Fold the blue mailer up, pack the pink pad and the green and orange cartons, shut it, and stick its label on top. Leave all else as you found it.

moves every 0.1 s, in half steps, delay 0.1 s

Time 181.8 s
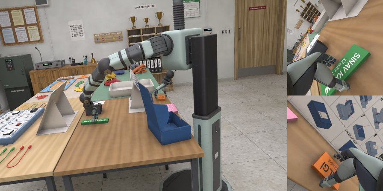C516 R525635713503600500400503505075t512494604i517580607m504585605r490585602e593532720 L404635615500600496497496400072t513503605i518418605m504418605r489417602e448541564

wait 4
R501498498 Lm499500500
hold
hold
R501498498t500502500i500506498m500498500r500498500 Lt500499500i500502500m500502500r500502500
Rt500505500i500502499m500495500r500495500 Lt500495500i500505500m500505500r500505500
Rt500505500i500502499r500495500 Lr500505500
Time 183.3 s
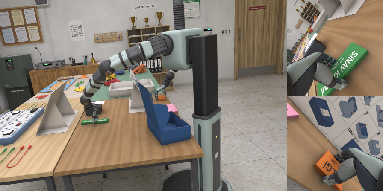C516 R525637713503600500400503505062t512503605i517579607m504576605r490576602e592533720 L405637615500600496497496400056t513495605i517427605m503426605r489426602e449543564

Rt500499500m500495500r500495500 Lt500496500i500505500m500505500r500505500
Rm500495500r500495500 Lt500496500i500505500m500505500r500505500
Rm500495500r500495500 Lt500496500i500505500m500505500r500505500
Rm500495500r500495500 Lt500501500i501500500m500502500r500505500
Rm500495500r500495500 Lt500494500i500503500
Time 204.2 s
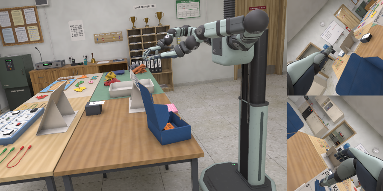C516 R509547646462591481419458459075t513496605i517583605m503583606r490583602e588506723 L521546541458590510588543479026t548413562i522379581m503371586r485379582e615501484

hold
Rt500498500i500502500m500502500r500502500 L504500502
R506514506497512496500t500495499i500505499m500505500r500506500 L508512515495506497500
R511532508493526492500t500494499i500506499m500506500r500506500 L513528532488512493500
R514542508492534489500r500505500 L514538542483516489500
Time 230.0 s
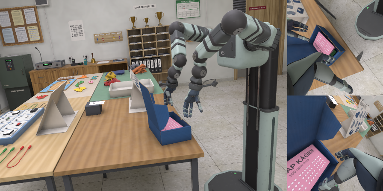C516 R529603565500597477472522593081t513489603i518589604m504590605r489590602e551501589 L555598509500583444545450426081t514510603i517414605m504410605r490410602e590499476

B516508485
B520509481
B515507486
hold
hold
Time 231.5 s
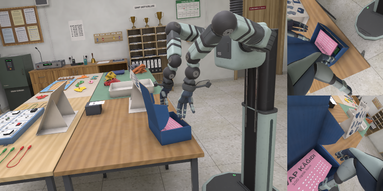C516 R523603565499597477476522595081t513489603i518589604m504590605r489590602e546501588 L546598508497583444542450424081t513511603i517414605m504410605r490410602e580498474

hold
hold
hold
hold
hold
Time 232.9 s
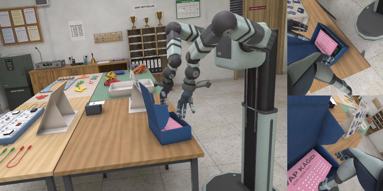C516 R523603565499597477476522594081t513489603i518589604m504590605r489590602e546501588 L546598508498583444542450424081t513511603i517413605m504410605r490410602e580499474

R510442519515464501500 L503498504501500503500
R508440518515464501500 L502500510504498505500
R502438513515466501500 L498504521510496512500
R495438509514468503500 L493506535516492520500
R489442503512472504500 L492508541523490526500
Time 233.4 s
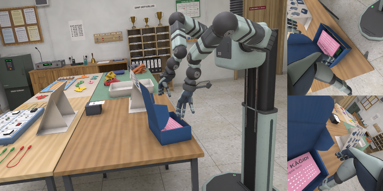C516 R524588569503600492447509584081t513489603i518589604m504590605r489590602e552488587 L545599511493585448546456423081t513511603i517413605m504410605r490410602e581499473

R488448498507478504500 L492508545523488528500
R487454495505482503500 L491510547525490529500
R484458496505486503500 L490510549525490529500
R482462495504486505500 L491510547525490529500
R483462493503486504500 L491510547525488529500
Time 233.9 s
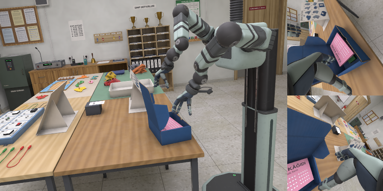C516 R520575568501600499432502574081t513489603i518589604m504590605r489590602e558479587 L542602523475591466561488422081t513511603i517413605m504410605r490410602e583509467

R485462494503488504500 L493512546523488528500
R485462494503488504500e506492501 L493512546523488528500e514588487
R484462496503488504500e512486504 L492512545523490528500
R482462495503488504500 L490514544523490528500
R480462494503486504500 L489514546523490528500
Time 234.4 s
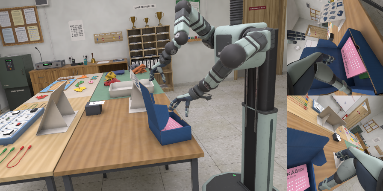C516 R516565566498600501424497565081t513489603i518589604m504590605r489590602e562474588 L538605535454587482567521429081t513511603i517412605m504410605r490410602e585529464

R475464491503484504500 L488516548522490530500
R458464485504482505500 L482516550524490531500
R441468475503480506500 L477514547522490530500
R422480467503478506500 L472506535515492522500
R408496460503478506500 L473502522508496511500
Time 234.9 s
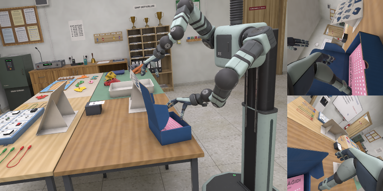C516 R504556561493600504415492552081t513489603i518589604m504590605r489590602e565472587 L533609547435575494564551442081t513511603i518412605m504410605r490410602e583553476

R401504456503480506500e468562467 L471500512
R401508456502480508500e461574470 L471498507501500503500
R419526465502484505500e466576475 L473498504
R444544477500488504500 L478498502
R484550491 L484498500
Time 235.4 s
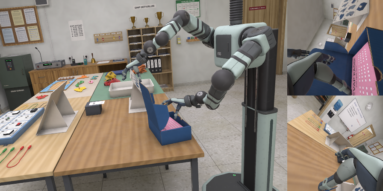C516 R480560551488599505408487537081t513489603i518589604m504590605r489590602e557487580 L525609549432573495563554444081t513511603i518412605m504410605r489410602e581555481

R522548505e482522508 L488498501
R552530514e489492521
R567510520e498472524
R575498522
R576498523
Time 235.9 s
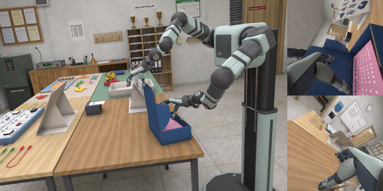C516 R488568552487599504407486535081t513490603i518589604m504590605r489590602e555489582 L523609549432573495563554444081t513511603i518412605m504410605r490410602e580553481

R575500520 L502498501
R574500519
R565504519501502498500
R553508519501506498500
R545514517500510500500
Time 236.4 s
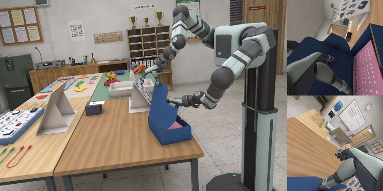C516 R506569557487599505408486536081t514491603i518589604m504590605r489590602e558480586 L523609549432573495563554444081t513511603i518412605m504410605r490410602e580553480

R540518515500512500500t498498499e508504481
R537526515501516498500e506512476
R534532516501522498500t497496498
R532540517501524498500t496495498
R527542517502524501500t496496498 L500498500r498498499
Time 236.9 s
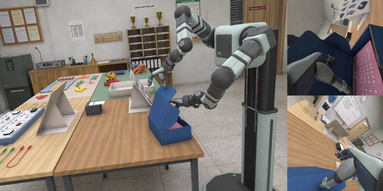C516 R515574561488599506415486550081t514492603i518589604m504590605r489590602e559481583 L523609549432573495563554444081t513511603i518412605m504410605r491411603e581553481

R521534520501528498500 L516498491e511506488
R514520525499534497500t497499499 L537498481r498497499
R509510530497538496500t497501500 L550498479
R507508533496538498500t498505501e498510495 L553498481r500500501
R506510535496538498500t498507502e499508493 L552500480
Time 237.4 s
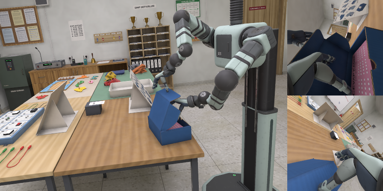C516 R519579566492599507433490573081t513487602i518589604m504590605r489590602e557487580 L530609545432573495563554444081t513511603i518412605m504410605r489409602e584555477

R505508532499538497500t498508502 L550500479r501501500e535516473
R505510532499536497500t498509502 L550496475500502496500e545508458
R503512529499530497500e492514502 L551492464499504493500e544490448
R503514520498518499500t499507502 L550482450498508487500
R502516510 L548476435497512480500e526404426
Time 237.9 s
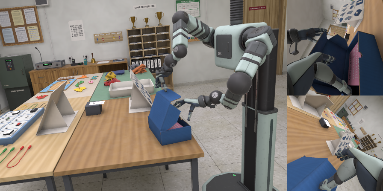C516 R520581573497600506457494590081t512491603i518589604m504590605r489590602e556488581 L544608537435576496563552443081t513511603i518412605m504410605r490410602e593557469

R501516507 L545474429497512476500
R500516504t500506501 L543474428497514476500
R500518504t500506501 L543474428497514476500
R498518504t501505501 L542472430497514476500
R497518505504500500500 L524466443501512473500
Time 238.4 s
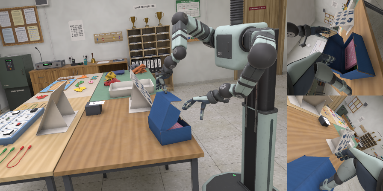C516 R520584573497600505459495591081t511490603i518589604m504590605r489590602e555489582 L556602518452588501565537433081t513511603i518412605m504410605r490410602e605529450

R495520504t501503500 L501460460502510471500
R494524503t502503500 L476454473504508468500
R489524503t501504501 L458450485505504469500
Rt502504501 L465462493503502477500
L485482499
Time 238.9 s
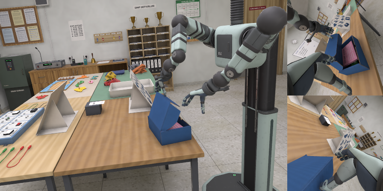C516 R519587573498600506459494591081t510490602i518589604m504590605r489590602e554493580 L553591509476597507568522430081t513511603i518412605m504410605r490410602e611500450

Rt504505502
R502504501t505505502
hold
Rt505503501
Rt505502500
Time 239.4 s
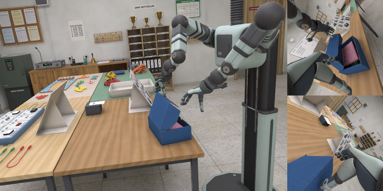C516 R519588573497600506459493591081t511491603i518589604m504590605r489590602e554493580 L553590509478597507568520429081t513511603i518412605m504410605r490410602e610496452

Rt506502500 L496500503
L496500503
L498500504
hold
hold
hold
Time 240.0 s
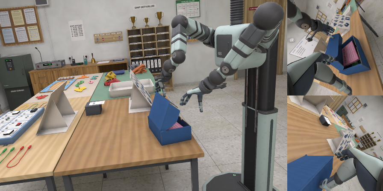C516 R519588573497600506458493591081t513491603i518589604m504590605r489590602e554493580 L552590509478597507568520429081t513511603i518412605m504410605r490410602e609496452

hold
R495510502 L480478499502502488500e491476513
R493516501 L462458495506502476500
R493514501 L467464498503502481500
R498502504 L483484502502500492500
R511462506 L470476505501498498500
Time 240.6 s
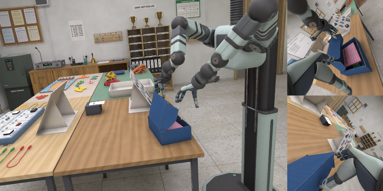C516 R518590573497600506458494591081t514492603i518589604m504590605r489590602e554495579 L547584508490599509569514429081t513511603i518412605m504410605r490410602e607490456

R521422507t502502501 L445460505500496500500
R520410506499492502500 L437454507499496502500
R511422508500482500500t500501500e535432519 L443460508499496502500
R500446504502472501500t498498500e531450514 L465474506
R492466502503464504500t497497500 L485488503
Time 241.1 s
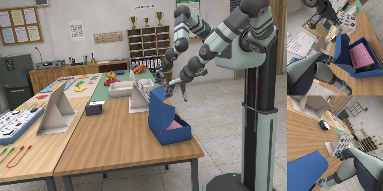C516 R521572574496600506451493587081t516494603i518589604m504590605r489590602e559481584 L534575509490599509571514431081t513511603i518412605m504410605r490410602e602485461

R487480500501460503500t497496500 L496496500
R482486499502460501500
R481490501501462503500 L500498504
R483490502501460503500
R486490501501460503500
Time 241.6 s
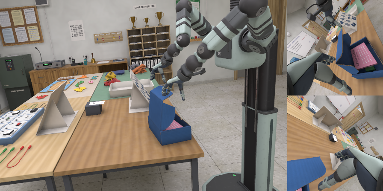C516 R517567573492600505424490564081t513489603i518589604m504590605r489590602e563473588 L532574509490599509571514431081t513511603i518412605m504410605r490410602e601485462

R484490500501460503500
R484490500499460502500
R486490501499462502500 L499498502
R485492503502462501500e500486530
R485494503502460501500e498486533 L497496505
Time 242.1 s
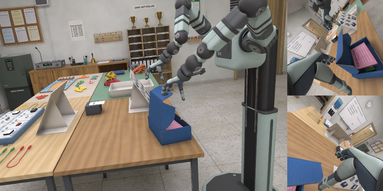C516 R512565573489599503406488533081t513489603i518589604m504590605r489590602e563469596 L532574509489599509571514431081t513511603i518412605m504410605r490410602e601485462

R486494504499460502500 L497496505
R487494502499460502500 L495496504498500499500
R486496504500460500500 L494496503
R488496505500462500500 L493496505
R488498505500462500500 L493496505
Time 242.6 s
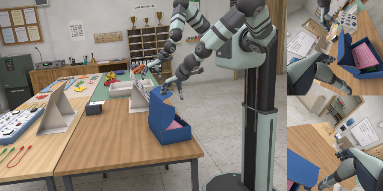C516 R508564573488599499401488497081t513489603i518589604m504590605r489590602e562466608 L530573510490599509571513431081t513511603i518412605m504410605r490410602e600484463

R491498504502460501500 L490494506498500499500
R491500504502460501500 L490494506
R491500504500460500500 L490494506
R490502506501460498500 L487492507499500497500
R492502507501460498500 L486492506
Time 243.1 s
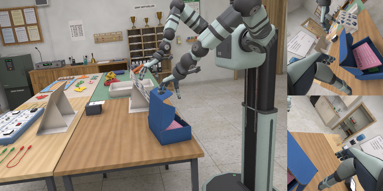C516 R505564573488599496408488462081t513489603i518589604m504590605r489590602e559467624 L527572511491599508572512431081t513511603i518412605m504410605r490410602e598484465

R494504506501460498500 L484492505498500499500
R494504506501460498500 L486492506498500499500
R494506506501460498500 L483492507498500499500
R494506506501460498500 L483492507498500499500
R494506506501460498500 L483492507
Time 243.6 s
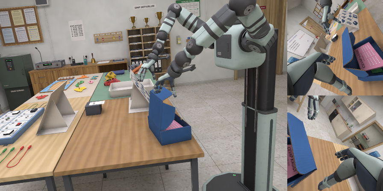C516 R503565575492599494428490431081t513489603i518589604m504590605r489590602e556472636 L522570512493599507572510431081t513511603i518412605m504410605r490410602e595483468

R495506504501460498500 L483492507498500499500
R495506504501462498500 L483490507
R497506505501462498500 L483490507499500497500
R497504505503460499500 L481490506
R495506504503462499500 L484492505498500499500
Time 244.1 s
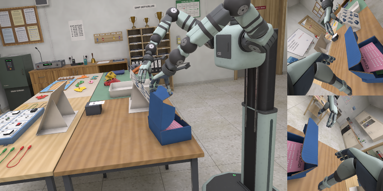C516 R501567576496600493457492410081t513489603i518589604m504590605r489590602e553478640 L517568514494600506572508431081t513511603i518412605m504410605r490410602e592482472

R496504503501476498500 L492496502
R502500501 L499498502
hold
hold
hold
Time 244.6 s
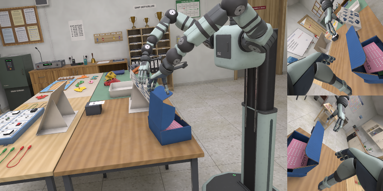C516 R500568576498600493470493405081t513489603i518589604m504590605r489590602e551480640 L515568514495600505572507431081t513511603i518412605m504410605r490410602e590482474

hold
R500500500 L503498499
R499502497 L505498496
hold
hold
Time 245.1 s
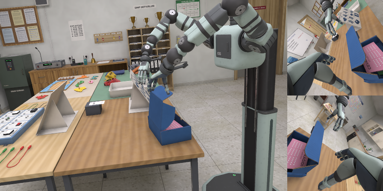C516 R500568576498600493470493405081t513489603i518589604m504590605r489590602e551480640 L516567514494600505572507431081t513511603i518412605m504410605r490410602e590482473

hold
hold
R506502494490494493500 L502506505511508497500
R507510488480486482500 L501512512524514493500
R506522485475484480500 L498524512532516492500
R504534484476484481500 L496534512530516495500
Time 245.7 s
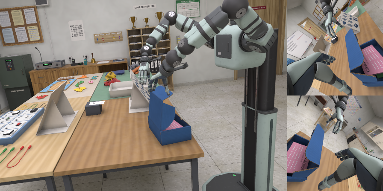C516 R501569574504599487474488404081t513489603i518589604m504590605r489590602e549484641 L516569515498599513569511428081t513511603i518412605m504410605r490410602e589486471

R506550485484490487500 L501552512520512497500
R509564487492494494500 L501564514510506498500
R511570488 L503570515504502500500
R508568489 L503566515
R514546482498504504500e487538491 L507546522498498504500
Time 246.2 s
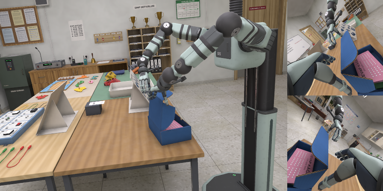C516 R502583570516596476481479404081t513489603i518589604m504590605r489590602e542500640 L515583519503596528562521425081t513511603i518412605m504410605r490410602e583502469

R524522477499506506500 L511524531499496506500
R533506477497504510500 L517508536498494508500
R538504480497504514500 L522504535498496512500
R539510491495500522500 L531508526495500522500e507504490
R542514502493498530500 L540512519492502532500t501498501e515508481
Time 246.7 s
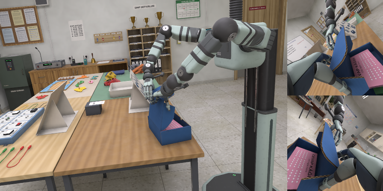C516 R508590565509596473479476405081t512488603i518589604m504590605r489590602e541503639 L517590526496596527563524426081t512512602i518412605m504410605r490410602e581504470

R546516507492496536500t501503501 L543516516490504536500
R545520506492496536500t501504502 L543518516488504535500t502496502
R542526507492496536500t502505502 L543522514488502535500t503496501
R541530508490496536500 L542526511490502536500t503495501
R540534510490496536500t502506502 L541532508492504536500t503496501
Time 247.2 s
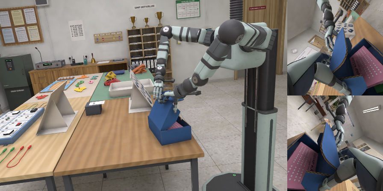C516 R517595566481592466491464407081t512487602i518589604m504590605r489590602e542506645 L526595529468593520552535422081t512512603i518412605m504410605r490410602e585508465

R538536509490496536500 L540534506492504536500
R537538511490498536500 L539536503492502536500
R535536512491498534500 L538534502491502534500t500500501
R525522509494498524500 L524522502495502522500
L511508501t499502500
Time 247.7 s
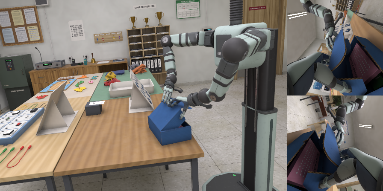C516 R525603569455579458506456411081t513492604i518589604m504590605r489590602e542522650 L535603531440579515537544418081t514508604i517412604m504410605r490410602e587525462

R504500502t500499500
hold
Li502499500
hold
R499496506503498495500t500500499 L500492491505496498500t499499500
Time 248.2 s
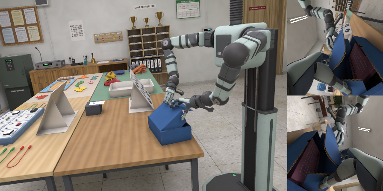C516 R527604569452576457509455411081t513490604i518589604m504590605r489590602e542525650 L536604531437576515535545418081t513511603i517411604m504410605r490410602e587527462

R493492517508494489500 L495480472517490493500i502499500
R493488517517496482500t500499500 L491476466520488493500
R496486507523504478500 L487480473t500501500i499500500
R502486496528510477500 L485486481504498500500
R503488495528512477500 L485490485
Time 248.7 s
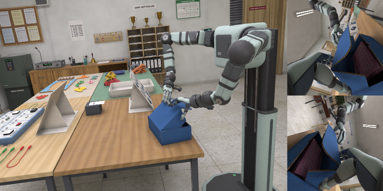C516 R525603572462585464505463407081t513490603i517590604m504590605r489590602e542514649 L534601526440577519542551425081t512510603i519410604m504410605r490410602e591525458

R502488492530514478500 L487490486
R502486492530514478500i501499500e500436445 L486490488
R502486492530514478500e503440440 L487490486
R502486492528514477500e504446437 L487490486
R501488494530514478500 L486490488
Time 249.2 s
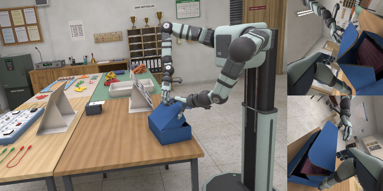C516 R526600571479597493488490401081t513490603i517588605m504590605r489590602e542497637 L530598522439577520541552425081t512511603i518410604m504410605r490410602e591522458

R501490494530514478500 L486490488
R502490492530516478500i501503499 L486490488
R502490492528516477500 L483490489498502499500
R507490488522514480500i501504499 L472496494493508496500
R512490482514512487500 L453508502486516492500
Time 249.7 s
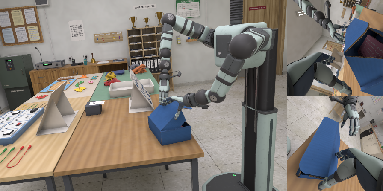C516 R526597570500598520475520405081t513490603i518587605m504590605r489590602e544486620 L526596518440577520541552425081t512511603i518410604m504410605r490410602e591519458

R514492478504508493500i501503499 L441518514480524487500e452486542
R514494478496506498500 L436522518476528485500e447488553
R516496479495506502500 L436524518476528485500
R519494478494506503500 L438524519476528485500
R519494476492506502500 L438526519476528485500
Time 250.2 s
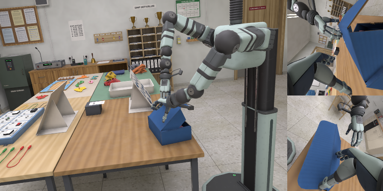C516 R529595564508597524469525408081t513490603i518591604m504590605r489590602e545484614 L511601520453586516529533410081t512511603i518410604m504410605r490410602e580516469

R519494476492506502500i501499500 L437524516475528487500
R520496472491506504500 L444532520478526486500
R523496465488508505500 L456546526482522488500
R526498455486508506500i501499501 L479562532488514493500
R530500448482508508500 L503572536494506499500
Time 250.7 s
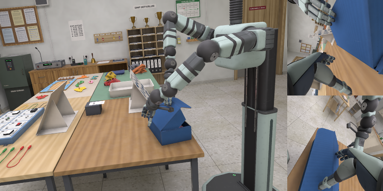C516 R534595557506599515462516409081t513490603i518590604m504590605r489590602e545485611 L496610525468594508510511401081t512511603i518410604m504410605r490410602e568527489

R527506453476508510500i500499501 L521568532
R520514463473506513500 L530552525
R505522478471504512500 L529530518
R489530492473502513500i500499500 L523512512
R476536498477502513500 L513500505
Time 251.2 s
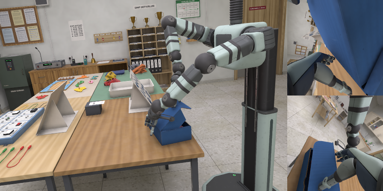C516 R539597545497600494457493410081t513488603i518589604m504590605r489590602e542493610 L500625532469595506507509401081t512511603i518410604m504410605r490410602e568538496

R473540499484500509500e479570527
R480542499488500505500t498503501i500503499e484564517 Li501500500
R492542502490500506500t497504501e487562516
R503538504489500508500t496506502 L504498500
R511536508485498508500t495507502
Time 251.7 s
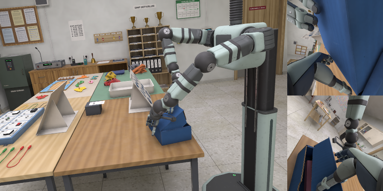C516 R534607544491598480457478413081t516486602i518587605m504590605r489590602e537509615 L501625532469595506508509401081t512511603i517412604m504410605r490410602e567537495

R510528507486498509500
R504516505t495507502 Li502499500
hold
R497502501499500502500t495506501
Li502499500
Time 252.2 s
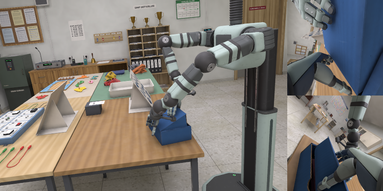C516 R536612545487595472458469415081t514488603i517590604m504590605r489590602e536519618 L501625532469595506508509401081t512511603i517411604m504410605r490410602e567537495

Rt495506501
hold
Ri500499500
Rt496506501
R502502501502498501500i500498500
